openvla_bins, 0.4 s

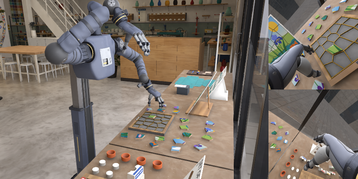R 5 -167 1015, 1 96 29, 91 11 -40, 96, tips 15 -12 123, 21 106 124, 4 106 125, -13 107 122, -28 104 102. L 156 123 1709, 2 96 29, -85 -14 50, 76, tips 15 -2 124, 24 -92 125, 6 -92 125, -10 -40 66, -21 -39 59. Camera 696, -1 -96 -29

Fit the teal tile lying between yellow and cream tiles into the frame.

128 128 128 128 128 128 255 128 128 128 128 128 128 128 128 128 128 128 128 128 128 128 164 135 179 129 133 130 201 128 128 128 128 128 128 128 128 128 128 128 128 128 128 128
